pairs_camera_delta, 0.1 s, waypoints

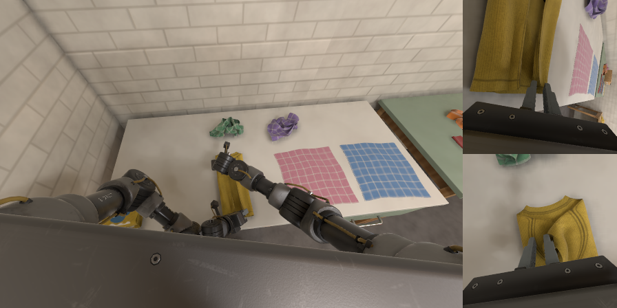R -38 54 875, -5 8 100, 99 -8 5, 16. L 53 253 747, 55 -5 83, 74 -42 -52, 14. Base. Head 6 57. Camera 1598, 0 -54 -84

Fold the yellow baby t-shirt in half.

R: position x=-1 y=+1 z=+0 rotation rx=-0.3 ry=-1.1 rz=+0.7 | L: position x=-1 y=+0 z=+0 rotation rx=-0.8 ry=-2.3 rz=+1.8 | base forward=+0 left=+0 turn_left=+0.0 | head pan=+0.9 tilt=+0.3
